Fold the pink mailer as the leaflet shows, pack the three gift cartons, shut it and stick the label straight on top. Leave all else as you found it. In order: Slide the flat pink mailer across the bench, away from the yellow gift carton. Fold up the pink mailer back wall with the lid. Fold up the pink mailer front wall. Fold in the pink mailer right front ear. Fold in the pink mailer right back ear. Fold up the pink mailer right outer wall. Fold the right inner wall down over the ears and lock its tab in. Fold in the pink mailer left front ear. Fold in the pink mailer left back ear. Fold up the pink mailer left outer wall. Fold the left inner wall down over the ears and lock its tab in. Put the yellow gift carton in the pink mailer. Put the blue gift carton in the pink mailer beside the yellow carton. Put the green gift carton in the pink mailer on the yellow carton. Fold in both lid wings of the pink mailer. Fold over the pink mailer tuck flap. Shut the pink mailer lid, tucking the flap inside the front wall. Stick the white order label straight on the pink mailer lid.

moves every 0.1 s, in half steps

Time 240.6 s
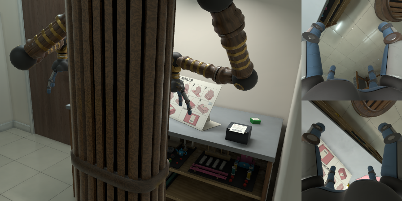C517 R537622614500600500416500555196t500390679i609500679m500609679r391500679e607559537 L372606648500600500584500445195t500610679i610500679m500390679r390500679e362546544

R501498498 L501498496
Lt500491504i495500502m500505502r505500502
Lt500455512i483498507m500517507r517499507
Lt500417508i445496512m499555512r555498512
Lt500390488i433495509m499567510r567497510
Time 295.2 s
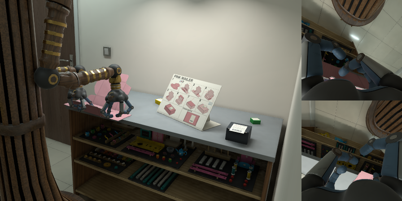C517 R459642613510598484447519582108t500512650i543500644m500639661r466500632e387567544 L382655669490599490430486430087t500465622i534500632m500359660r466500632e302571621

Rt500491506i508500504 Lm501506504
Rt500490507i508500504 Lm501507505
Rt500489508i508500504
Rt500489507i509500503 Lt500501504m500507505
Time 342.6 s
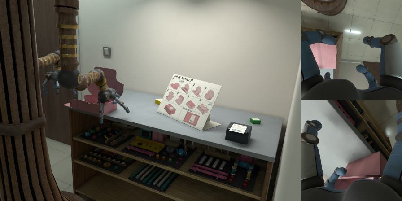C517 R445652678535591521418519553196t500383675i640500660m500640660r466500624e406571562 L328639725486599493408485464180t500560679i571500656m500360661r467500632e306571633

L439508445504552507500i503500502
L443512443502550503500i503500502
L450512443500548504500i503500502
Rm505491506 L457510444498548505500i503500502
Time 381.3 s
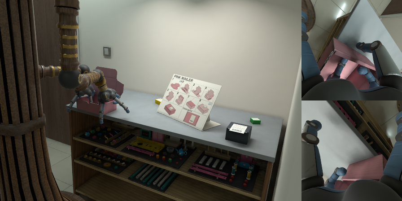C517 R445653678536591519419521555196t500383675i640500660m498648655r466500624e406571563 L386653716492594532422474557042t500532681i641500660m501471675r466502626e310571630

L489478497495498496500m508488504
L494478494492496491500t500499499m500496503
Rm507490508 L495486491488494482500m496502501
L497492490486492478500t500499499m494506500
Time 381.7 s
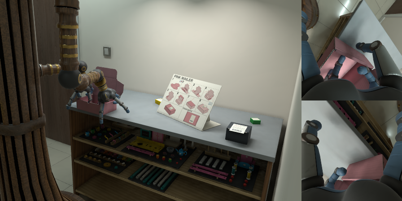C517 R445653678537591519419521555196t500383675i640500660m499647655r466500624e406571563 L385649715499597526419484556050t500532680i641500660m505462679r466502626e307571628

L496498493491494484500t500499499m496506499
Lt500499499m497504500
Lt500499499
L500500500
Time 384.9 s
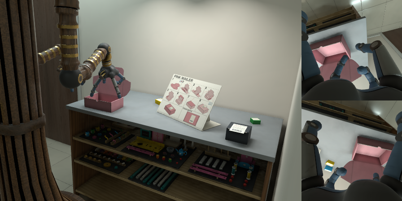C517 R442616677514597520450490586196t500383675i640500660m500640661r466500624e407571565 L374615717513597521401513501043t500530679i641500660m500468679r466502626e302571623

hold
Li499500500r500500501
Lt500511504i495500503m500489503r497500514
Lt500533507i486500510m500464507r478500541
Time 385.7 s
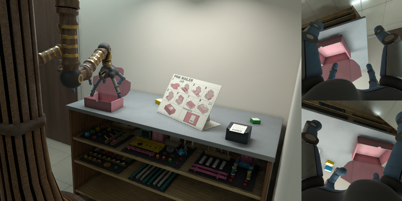C517 R442616677514597520450490586196t500383675i640500660m500640661r466500624e407571565 L374616717512597521401512502183t500603681i612500678m500400682r398500680e302571623

Lr489499499
Lt500505498r494500499
hold
Lt500501500
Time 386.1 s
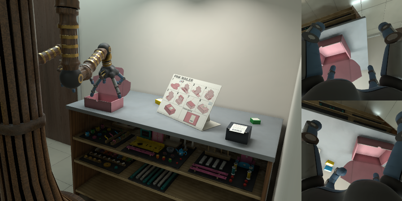C517 R442616677514597520450490586196t500383675i640500660m500640661r466500624e407571565 L374616717512597521401512502195t500610678i610500678m500391679r391500679e302571623

Ri499500500m500499500r500500503
Rt500502501i493500505m500493505r495500523
Rt500504502i483500511m500483511r470500548
Rt500506504i475500516m500475516r438500551
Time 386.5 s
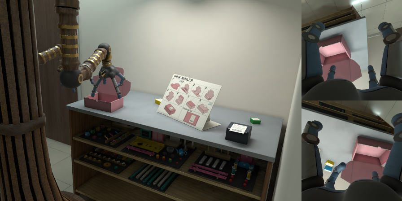C517 R442616677514597520450490586196t500385676i630500667m500630667r452500660e407571565 L374616717512597521401512502195t500610679i610500678m500391679r391500679e302571623

Rt500506503i476500514m500476514r432500531
hold
Rr478501498
hold
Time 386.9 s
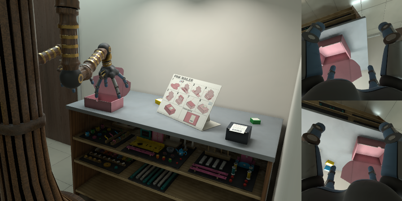C517 R442616677514597520450490586196t500390679i611500678m500611678r392500679e407571565 L374616717512597521401512502195t500610679i610500678m500391679r391500679e302571623

hold
R494512448505512502500t500505500i494500500m500495500r505500500 L462508482500492496500t500495500i495500501m500504500r504500500
R490526396511524503500t500510500i489500500m500489500r511500500 L425518469501482493500t500490500i489500501m500510500r510500500
R486528373513530502500t500511500i488500500m500488500r512500500 L410518458502480492500t500488500i487500500m500512500r511500500
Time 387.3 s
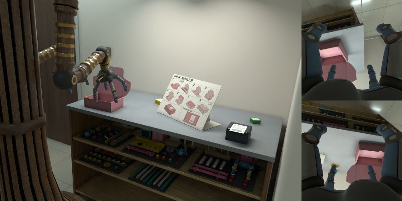C517 R441619663515596523461485591185t500398679i602500679m500602679r399500679e402570552 L364618714514597522401516493185t500603679i603500680m500398679r398500680e296571616

R485526375513530502500t500509500i488500500m500488500r511500500 L412516458505480493500t500490500i489500500m500511500r510500500
R490522412508522502500t500507500i488500500m500488500r511500500 L412520462503480494500t500493499i490500499m500511499r510500499
R497512465t500505500i488500500m500488500r512500500 L411524463502478492500t500495500i489500500m500511500r510500500
Rt500505500i488500500m500488500r512500500 L433520475501484493500t500495500i489500500m500511500r510500500e475478434
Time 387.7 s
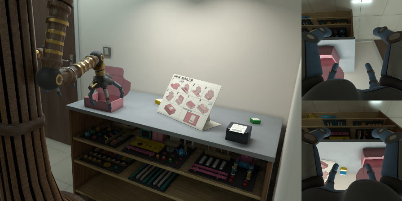C517 R438623648517595526473479594162t500407679i588500679m500588679r412500679e394565532 L344623705516595527405522478162t500593679i589500679m500411679r410500679e285566598

R502500503t500506500i488500500m500488500r512500500 L472510491t500494500i488500500m500512500r511500500
Rt500508499i488500500m500488500r512500500 L496502500t500492500i488500500m500512500r511500500
Rt500509499i488500500m500488500r512500500 Lt500492500i488500500m500512500r511500500
Rt500509500i488500500m500488500r512500500 Lt500491500i488500500m500512500r511500500
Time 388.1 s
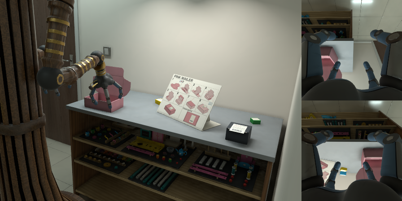C517 R439623649517595525473480594138t500417679i574500679m500574679r426500679e394565532 L343623705516595527405523477139t500584679i575500679m500425679r423500679e284565594

Rt500509500i488500500m500488500r512500500 Lt500491500i488500500m500512500r511500500
Rt500510500i488500500m500488500r512500500 Lt500491500i488500500m500512500r511500500
Rt500510500i488500500m500488500r512500500 L498498497t500491500i488500500m500512500r512500500
R499500498t500510500i488500500m500488500r512500500 Lt500491500i495500500m500505500r511500500
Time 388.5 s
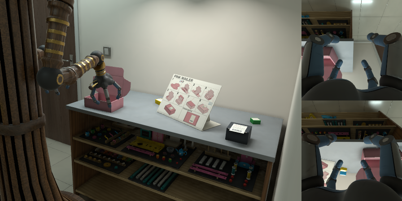C517 R439623649517595525473480594112t500429679i560500679m500560679r440500679e394565532 L342623705516595527405522478114t500573679i561500679m500439679r436500679e284565594

Rt500512500i488500500m500488500r512500500 Lt500489500i495500500m500505500r505500500
Rt500512500i488500500m500488500r512500500 Lt500488500r504500500
Rt500512500i495500500m500495500r505500500 Lt500499500
Rt500512500i495500500m500495500r505500500 Lt500495499i488500498m500511498r513500498
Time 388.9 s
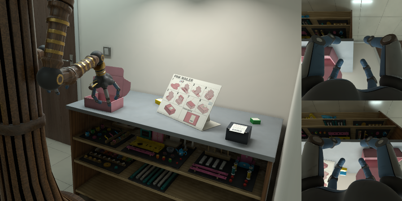C517 R439623648517595525473480594086t500443679i549500679m500549679r452500679e394565532 L342623705516595527405522478102t500563679i558500679m500442679r441500679e284565594

Rt500512500i496500500m500496500r503500500 Lt500497500i499500500m500501500r501500500
Rt500501499i496500499m500496499r504500499 Lt500494499i495500499m500505499r505500499 B500499499
Rt500506498i487500496m500487496r513500496 Lt500497501i505500501m500495501r495500501 B501495499
Rt500503500i499500500m500499500r501500500 Lt500498500r497500500 B503488500
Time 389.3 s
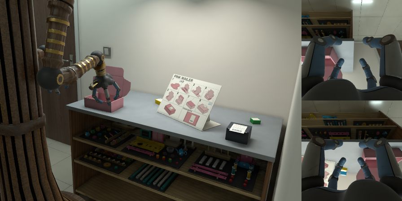C517 R440623648518595525473480594070t500451678i541500677m500541677r459500677e395565532 L343623704517595526405523478093t500558679i555500679m500445679r445500679e285565594

Rt500504500i497500499m500496499r504500499 L501498497 B505481500
Rt500498501i506500502m500506502r494500502 B508474500
Rt500501501 B510467500
Rm500504501 B511460500
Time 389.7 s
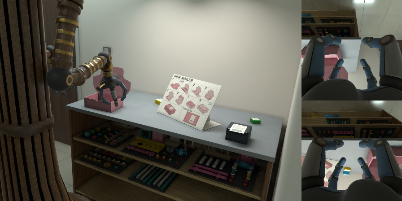C517 R453623645518595525473480594072t500453679i545500678m500544679r456500679e406565529 L356623701516595526405523478095t500557679i557500679m500443679r443500679e296565591

R502500499 B512455500
B514450500
B516446499
B516442499
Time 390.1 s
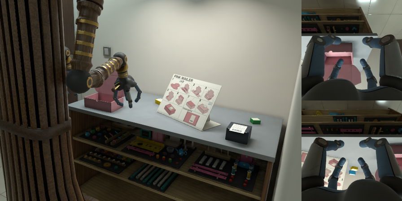C517 R476623639518595525473480594071t500454679i545500679m500545679r455500679e428565523 L380623695516595526405523478095t500557679i557500679m500443679r443500679e318565585

B517439500
B518437500
B518435499
B518434499
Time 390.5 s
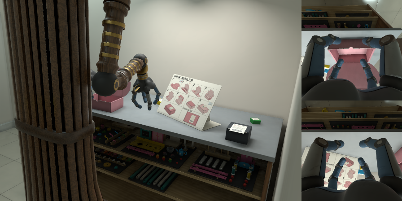C517 R505623631517595525473480594071t500454679i545500679m500545679r455500679e456565516 L409623688516595526405522478095t500557679i557500679m500443679r443500679e346565578

B519435500
B518436500
B517438500
B517441500
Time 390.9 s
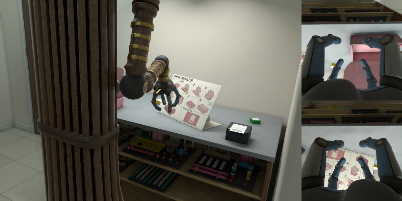C517 R533623624517595525473480594071t500454679i545500679m500545679r455500679e485565508 L437623680516595526405522478095t500557679i557500679m500443679r443500679e375565570

B516444500
B515448499
B513453499
B512459500
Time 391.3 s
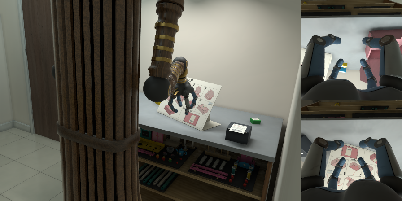C517 R556623617517595525473480594071t500454679i545500679m500545679r455500679e508565502 L460623674516595527405522478095t500557679i557500679m500443679r443500679e398565564

B510465500
B508471500
B506478500
B504485500
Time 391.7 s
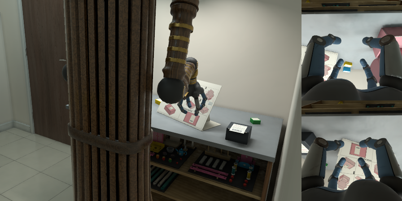C517 R568623614517595525473480594071t500454679i545500679m500545679r455500679e522565499 L472623671516595527405522478095t500557679i557500679m500443679r443500679e412565561

B502492500
hold
hold
L497500499
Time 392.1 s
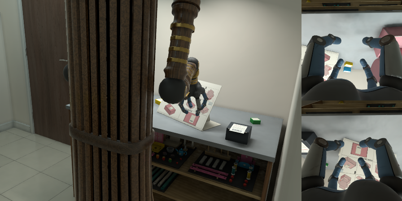C517 R569623614517595525473480594071t500454679i545500679m500545679r455500679e524565498 L473623671516595526405522478095t500557679i557500679m500443679r443500679e414565560

hold
hold
hold
L530500541497496499500
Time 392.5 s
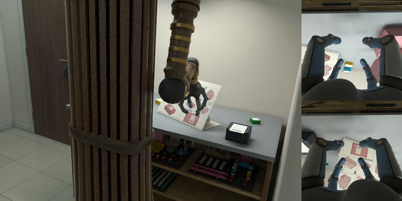C517 R569623614517595525473480594071t500454679i545500679m500545679r455500679e523565498 L473624672516595526405522478095t500557679i557500679m500443679r443500679e414565560

L559500584497490499500
L572500602497488499500
L571502600496488498500
L570500596496490498500
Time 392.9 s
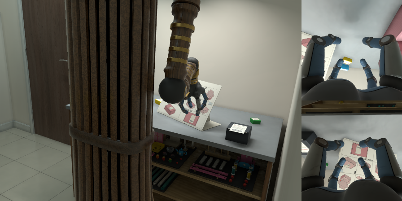C517 R569623614517595525473480594071t500454679i545500679m500545679r455500679e524565498 L489624694515596525408523469095t500557679i557500679m500443679r443500679e428571583

L568498595497490499500
L567498593497488499500
L568498592497488499500
L569498594496490498500
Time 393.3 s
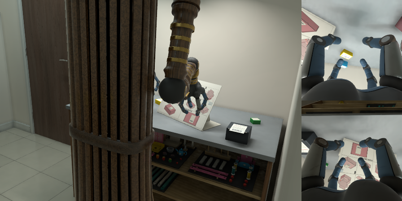C517 R569623614518595525473480594071t500454679i545500679m500545679r455500679e523565498 L505625715513597523411521460095t500557679i557500679m500443679r443500679e442570607

L569498597498490497500
L569498597499488498500
L569500594499488498500
L569498594499490498500
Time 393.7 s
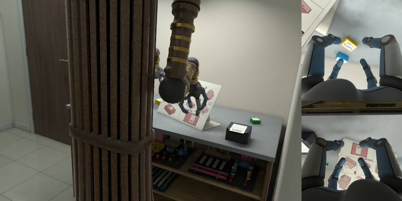C517 R569623614518595525473480594071t500454679i545500679m500545679r455500679e523565498 L521625737512597521415521452095t500557679i557500679m500443679r443500679e457563630

L563498586499490498500
L537498553
hold
hold
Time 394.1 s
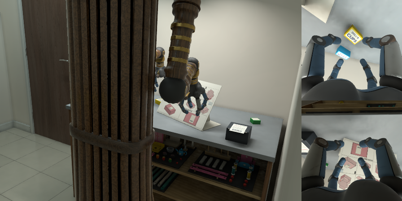C517 R569623614517595525473480594071t500454679i545500679m500545679r455500679e523565498 L528625747512597521417521448095t500557679i557500679m500443679r443500679e466555643

L497496495
hold
hold
L499502503
